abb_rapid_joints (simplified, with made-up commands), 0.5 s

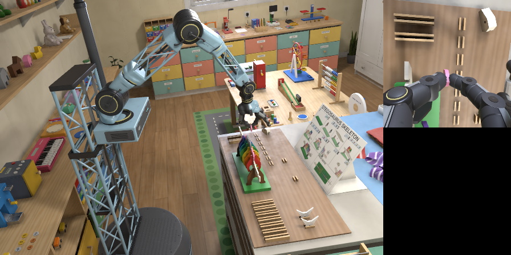R joints 2 49 22 102 -12 23 14, 731 232 165, 9 22 -97, 98 14 12, 0, tips 0 -12 175, 30 98 175, 0 10 177, -30 96 176. Torso joints 619. Camera 612 -1371 1071, -12 87 -48, 99 7 -12
MoveAbsJ [1.6,49.4,21.9,102.1,-12.3,23.1,13.9], v10, fine, tool0;
g_MoveTo 0.0;
Set_thumb [0.0,-11.7,175.0];
Set_index [30.3,97.7,175.1];
Set_middle [0.0,10.2,177.5];
Set_ring [-30.3,95.9,175.6];
Set_torso [619.1];

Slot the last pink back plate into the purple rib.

MoveAbsJ [14.9,41.2,27.4,110.1,-11.8,26.5,6.8], v300, fine, tool0;
Set_thumb [0.0,14.9,159.0];
Set_index [30.3,94.6,176.3];
Set_middle [0.0,-32.7,148.7];
Set_ring [-30.3,94.3,176.4];
